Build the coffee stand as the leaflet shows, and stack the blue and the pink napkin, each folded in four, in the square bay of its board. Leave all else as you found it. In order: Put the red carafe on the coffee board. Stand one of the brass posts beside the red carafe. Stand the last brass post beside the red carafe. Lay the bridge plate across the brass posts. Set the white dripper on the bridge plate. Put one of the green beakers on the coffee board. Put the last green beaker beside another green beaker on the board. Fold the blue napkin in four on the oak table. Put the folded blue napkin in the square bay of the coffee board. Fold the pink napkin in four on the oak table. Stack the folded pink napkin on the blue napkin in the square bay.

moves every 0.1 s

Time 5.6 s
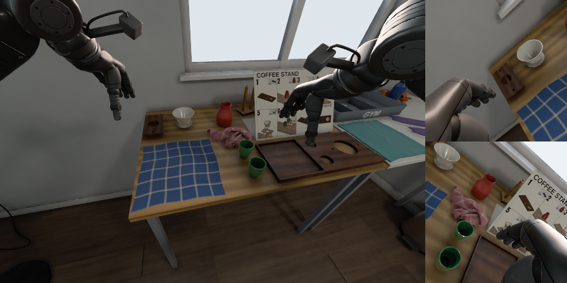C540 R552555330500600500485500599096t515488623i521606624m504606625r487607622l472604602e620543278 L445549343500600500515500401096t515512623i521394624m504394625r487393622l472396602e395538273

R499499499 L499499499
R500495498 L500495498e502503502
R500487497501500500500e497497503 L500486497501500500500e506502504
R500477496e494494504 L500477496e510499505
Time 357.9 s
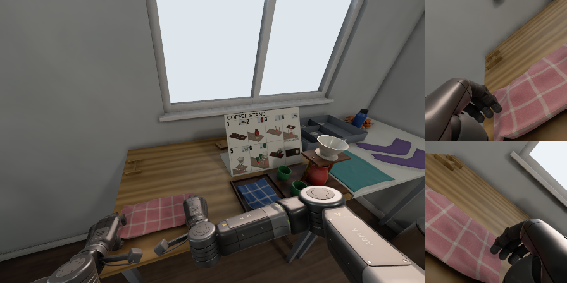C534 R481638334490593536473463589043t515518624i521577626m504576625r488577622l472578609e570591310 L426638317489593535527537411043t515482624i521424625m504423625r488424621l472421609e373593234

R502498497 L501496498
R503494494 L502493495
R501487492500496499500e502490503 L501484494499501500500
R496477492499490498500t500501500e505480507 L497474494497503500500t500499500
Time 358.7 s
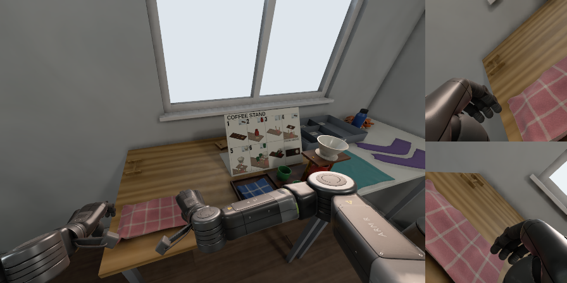C534 R477627331488595530449469580045t515516624i521577626m504576625r488577622l472578609e574580313 L419621317493597524516524404045t515484625i521424625m504423625r488424621l472421609e367578230

R489490503497481496500e505477504 L472459516486512498500
R489492504498481496500e502476504 L472459516486512498500
R488494503498480496500 L475462514488512498500
R487495503497481496500 L480470510490510498500
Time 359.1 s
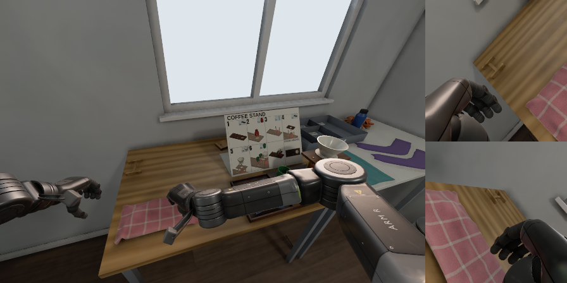C534 R473625333487596524430474567044t515517624i521577626m504576625r488577622l472578609e575571314 L409608323498600507503507400045t515484625i521424625m504423625r488424621l472421609e365569231

R486497503497481496500 L488480506493507499500
R485499504497481496500
R486501504497481496500 L500497500
R486502503497481496500 L501499499500500500500
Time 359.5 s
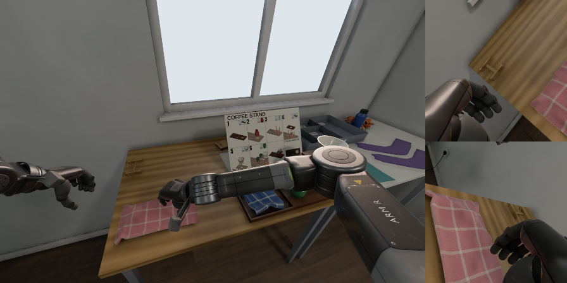C534 R466625334488598515412483543044t515517624i522577626m504576625r488577622l472578609e570563316 L405601325500600499494499400045t515484625i521424625m504423625r488424621l472421609e366568233

R487502503498481496500
R487502503498481496500
R487502504497481495500
R487503504497481495500
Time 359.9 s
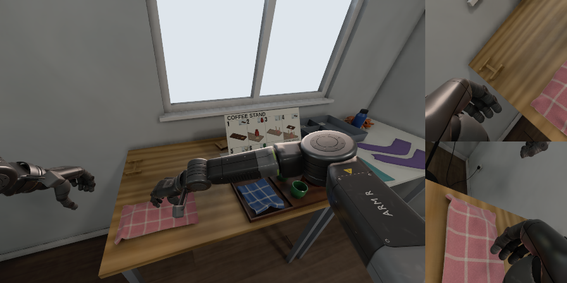C534 R460626335492599509402490519044t515517624i522577626m504576625r488577622l472578609e562555317 L405601325500600499494499400045t515484625i521424625m504423625r488424621l472421609e366568233

R487502504498481496500
R487503502497481496500 L502499499
R487502502497480496500e473523500
R486503502497480496500
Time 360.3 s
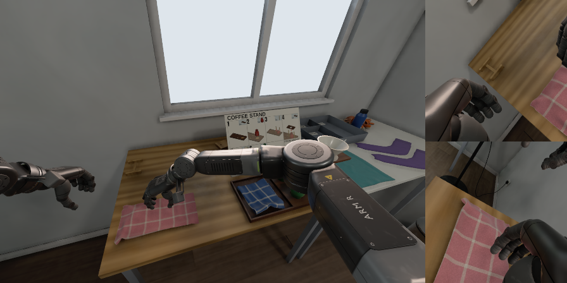C534 R455627337496600503400497493044t515517624i521577626m504576625r488577622l472578609e553562317 L405601325500600499494499400045t515484625i521424625m504423625r488424621l472421609e366568233

R487502502498482496500
R490502501498485497500
R495501500499490498500
R499500500
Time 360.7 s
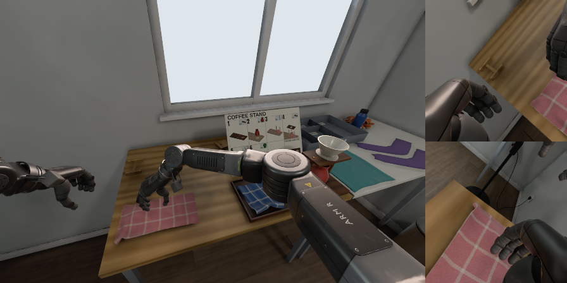C534 R451628337500600500404500473044t515517624i522577626m504576625r488577622l472578609e543568316 L405601325500600499494499400045t515484625i521424625m504423625r488424621l472421609e366568233

hold
hold
hold
R500500499t500497500i500503500m500503500r500503500l500503500
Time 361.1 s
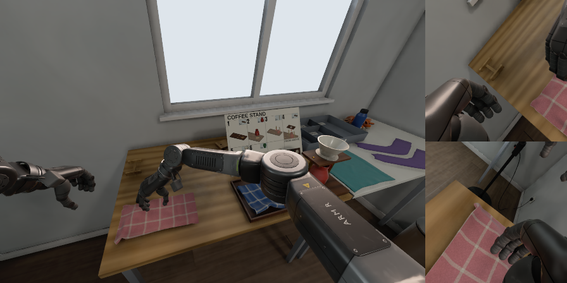C534 R451628337501600500404501472044t515517624i522577626m504576625r488577622l472578609e542568315 L405601325500600499494499400045t515484625i521424625m504423625r488424621l472421609e366568233

R500506499
R500514498500501500500
R501522498500502500500
R501524498500502500500
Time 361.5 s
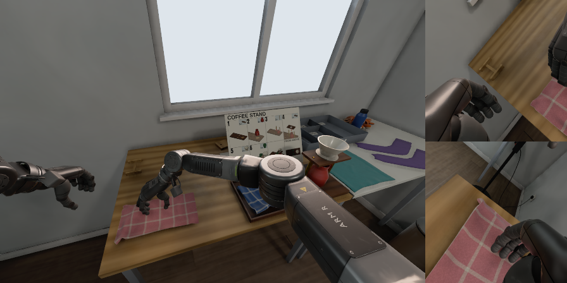C534 R450634337501600500404501473050t515515624i522579626m504579625r487580622l472581610e541571315 L405601325500600499494499400045t515484625i521424625m504423625r488424621l472421609e366568233

R501521499
R501515499
R501510499
R501506499
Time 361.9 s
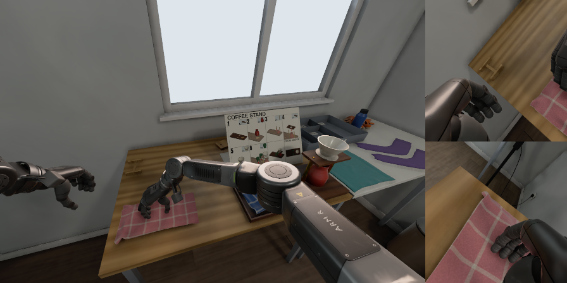C534 R450640337500600500404500474050t515514624i521579625m504579625r487580622l472581610e540575314 L405601325500600500494500400045t515484625i521424625m504423625r488424621l472421609e366568234

R502506499i499501500
hold
hold
Rt500505500i500495500m500496500r500495500l500496500
R503505499
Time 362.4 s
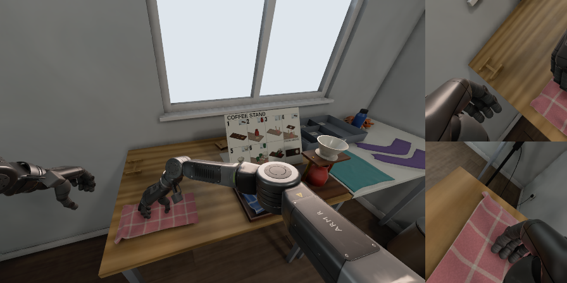C534 R450640337500600500404500474048t515514624i521578625m504577625r488577622l472579610e540575314 L405601325500600499494499400045t515484625i521424625m504423625r488424621l472421609e366569234

R503504500m500496500r500495500l500496500
R503504500t500505500i500495500m500496500r500495500l500496500
Rm500496500r500495500l500496500
Rt500505500i500495500m500496500r500495500l500496500
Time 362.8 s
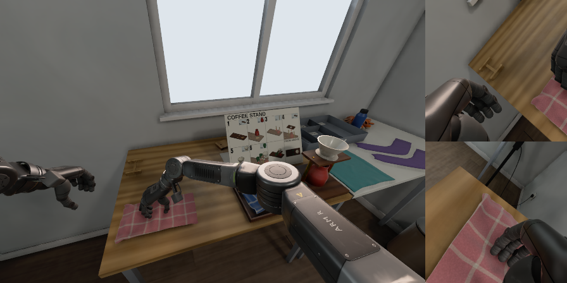C534 R450640337500600500404500474041t515517624i521574625m504573625r488572622l472575609e540575314 L405601325500600499494499400045t515484625i521424625m504423625r488424621l472421609e366569234

Rt500505500i500495500m500496500r500495500l500496500
Rt500505500m500496500r500495500l500495500
Rt500505500i500495500m500496500r500495500l500495500
R502503499t500506500i500495500m500496500r500495500l500495500
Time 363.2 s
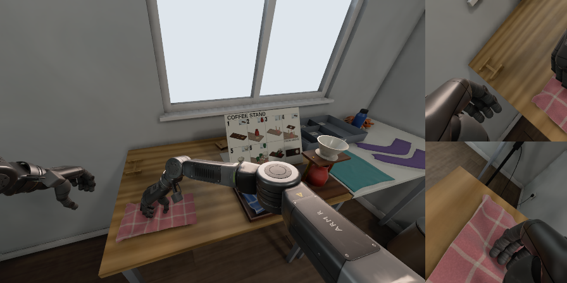C534 R450640337500600500403500474033t515520625i521570625m504567625r488565622l472568610e540575314 L405601325500600499494499400045t515484625i521424625m504423625r488424621l472421609e366569234

Rt500506500i500495500m500496500r500495500l500494500
R502504499t500506500i500495500m500496500r500495500l500494500
Rt500507499i500495500m500496500r500494500l501494500
Rt500507499i500495500m500496500r500494500l501494500
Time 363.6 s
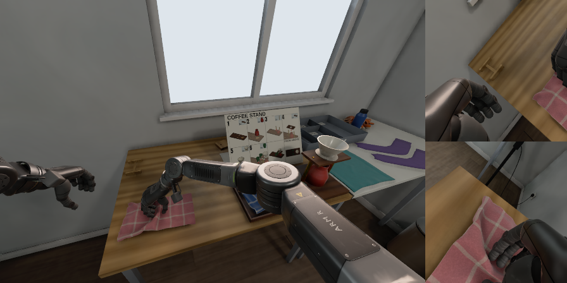C534 R450640337501600500403500474023t514526624i521565625m504562625r488558622l472561610e540575314 L405601325500600499494499400045t515484625i521424625m504423625r488424621l472421609e366569234

Rt501507500i500495500m500496500r500494500l500494500
Ri500495500m500496500r500494500l500494500
Rt500505500i500495500m500496500r500494500l500494500
Rt500507500i500494500m500496501r500494500l500494500
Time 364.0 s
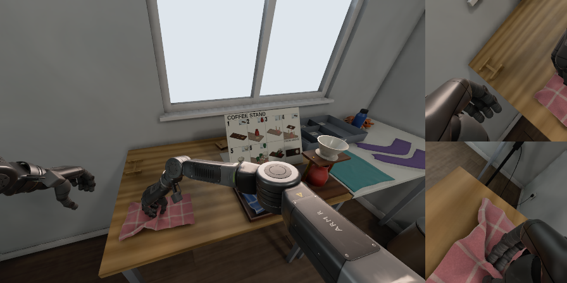C534 R450640337500600500403500474013t515530625i521559626m504557625r487550622l472553610e540575314 L405601325500600499494499400045t515484625i521424625m504423625r488424621l472421609e366569234

R503504499t500507500i500494500m500496501l500495499
Rt500508499i500494499m500495500
Rt500508499i500493499m500494499
Rt501508499i500494499m500495500
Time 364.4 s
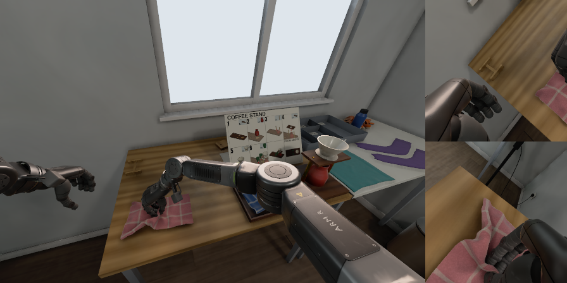C534 R450640337501600500403501474002t514536625i521554626m504552625r487547622l472549609e540575314 L405601325500600499494499400045t515484625i521424625m504423625r488424621l472421609e366569234

R502503499t501503499i500495499m500495500
R502504499500500500500i500494499m500495500
Rt501510498i499497499m500498499
Rt502521493i499492496m500497497
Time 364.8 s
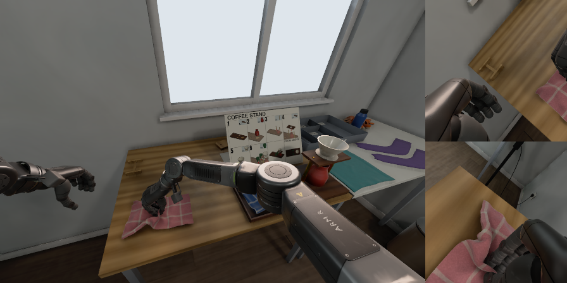C534 R450640337500600500403500474000t515536625i521550625m504549626r487547622l472549609e540575314 L405601325500600499494499400045t515484625i521424625m504423625r488424621l472421609e366569234

Rt503531487i498488494m501495496
Rt504532485i498485493m501492495
Rt504531486m501492496
hold
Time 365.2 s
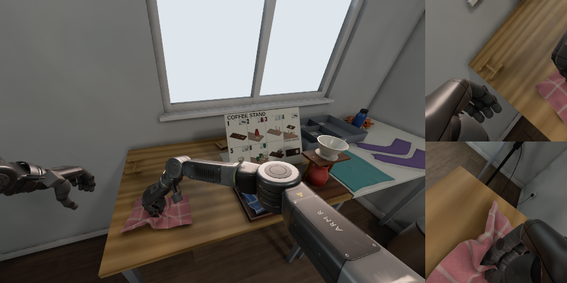C534 R450640337500600500403500474000t515540624i527548625m504550625r487547622l472549609e540575314 L405601325500600499494499400045t515484625i521424625m504423625r488424621l472421609e366568234

R502503499i493489495
hold
Ri494488494
Ri498485493
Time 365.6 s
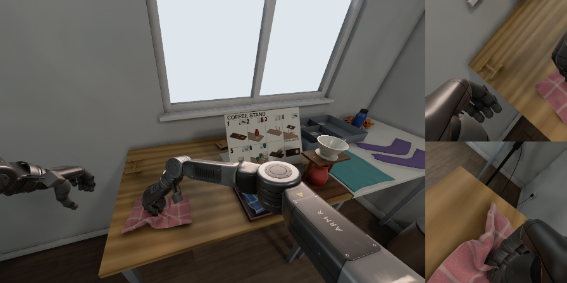C534 R450640337500600500403500474000t513541624i520551625m503551625r487547622l472549609e540575314 L405601325500600499494499400045t515484625i521424625m504423625r488424621l472421609e366568234

hold
hold
hold
R502498499
R502493499
